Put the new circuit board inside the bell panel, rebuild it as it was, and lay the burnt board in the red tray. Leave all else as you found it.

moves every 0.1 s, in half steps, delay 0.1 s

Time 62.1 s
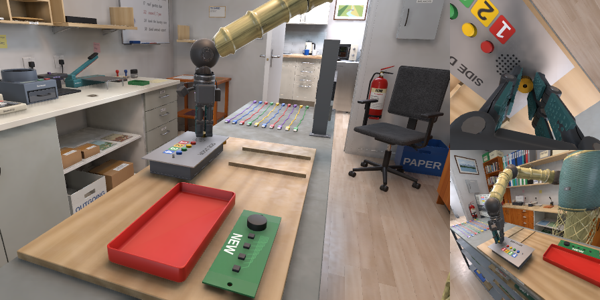C520 R486569487500600500473500596021e590454501

R500500498500398498500
R500500498498398500500
R500500498498398500500
R500500498500396500500
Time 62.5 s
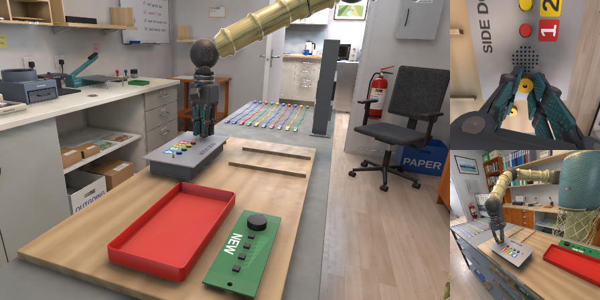C520 R486569487500600500414500551021e592458503

R500500498500396500500
R500500498500398500500
R500500498500398500500
R500500498500396500500
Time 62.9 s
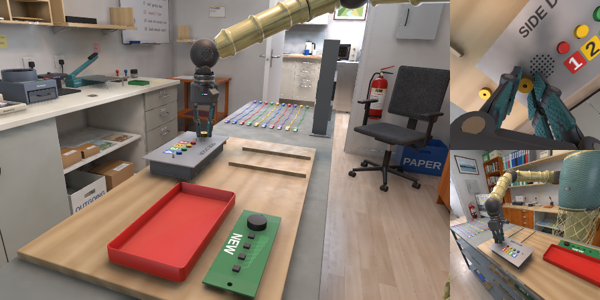C520 R486569487500600500403500476021e594462504

R500500498500396500500
R500500498500396500500
R500500498500396500500
R500500498500410500500
